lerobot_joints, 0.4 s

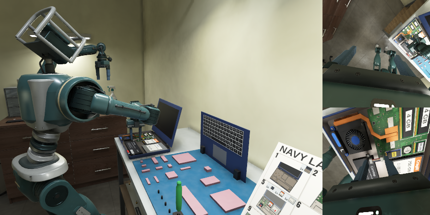R joints 69 21 -82 87 -109 89 4, 473 -61 37, -1 0 -100, 87 -49 -1, 46. L joints 142 37 -124 80 -52 99 -146, 472 250 406, 0 0 -100, 0 -100 0, 110. Torso joints 406. Base. Camera -332 -921 490, 76 61 -21, 62 -78 -1
{"right_j1.pos": 68.9, "right_j2.pos": 21.4, "right_j3.pos": -81.9, "right_j4.pos": 86.8, "right_j5.pos": -109.2, "right_j6.pos": 89.0, "right_j7.pos": 3.8, "right_grip.pos": 41, "left_j1.pos": 141.5, "left_j2.pos": 36.9, "left_j3.pos": -123.6, "left_j4.pos": 80.2, "left_j5.pos": -52.0, "left_j6.pos": 98.8, "left_j7.pos": -145.8, "left_grip.pos": 100, "t1.pos": 406.1, "forward.pos": 0.0, "left.pos": 0.0, "turn_left.pos": 0.0}

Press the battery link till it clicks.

{"right_j1.pos": 69.4, "right_j2.pos": 21.5, "right_j3.pos": -81.6, "right_j4.pos": 87.2, "right_j5.pos": -108.8, "right_j6.pos": 89.6, "right_j7.pos": 4.0, "right_grip.pos": 41, "left_j1.pos": 141.6, "left_j2.pos": 36.9, "left_j3.pos": -123.6, "left_j4.pos": 80.2, "left_j5.pos": -52.0, "left_j6.pos": 98.8, "left_j7.pos": -145.8, "left_grip.pos": 100, "t1.pos": 406.0, "forward.pos": 0.0, "left.pos": 0.0, "turn_left.pos": 0.0}
